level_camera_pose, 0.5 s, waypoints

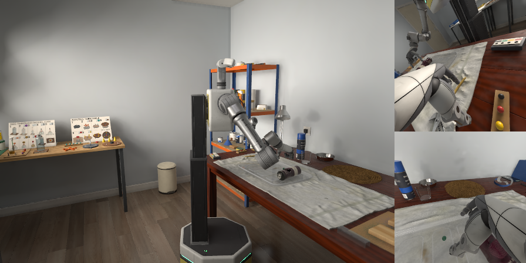R 624 533 1722, 11 86 49, 98 0 -22, 54, tips 11 3 134, 16 101 136, 6 47 80, -11 43 71. L 467 563 2261, -8 100 -4, 26 6 96, 56, tips 11 -2 134, 17 -101 135, 7 -47 80, -11 -44 71. Base. Camera 660, 0 19 98, 100 2 0
R656633680511586549598500478054t500500500i500500500m500500500r500500500 L617641815492600496526506596056t500500500i500500500m500500500r500500500 B500500500

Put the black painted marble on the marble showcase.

R656637683511589545597500475047t501505500i500493499r500501500 L613639818490599491490508599021t502471498i501529498m500500497r500500497 B501500499
